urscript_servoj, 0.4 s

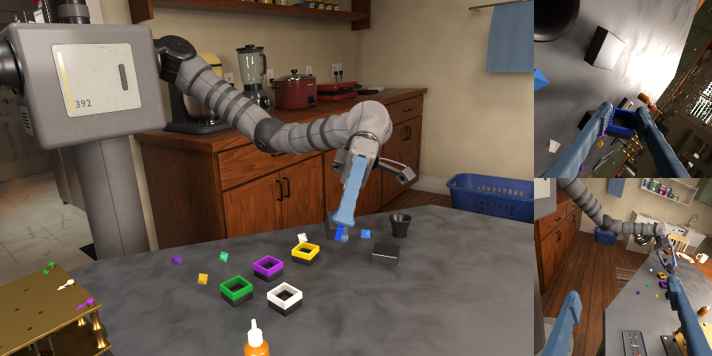R joints -12 52 31 118 -83 104 -118, 358 -302 218, 14 95 -29, 90 0 44, 124. L joints 45 20 -19 64 -125 89 21, 710 127 63, 30 -81 -51, 47 -33 81, 32. Camera 1026 -309 318, -71 63 -30, 68 73 -7
servoj([-0.2057, 0.9061, 0.5483, 2.0582, -1.4554, 1.8190, -2.0631]) # right
rq_move(0) # right
servoj([0.7922, 0.3520, -0.3364, 1.1253, -2.1875, 1.5492, 0.3617]) # left
rq_move(188) # left

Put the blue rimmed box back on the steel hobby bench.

servoj([0.8787, 0.2788, -0.4330, 0.9514, -2.0374, 1.3969, -0.7052]) # left
rq_move(206) # left
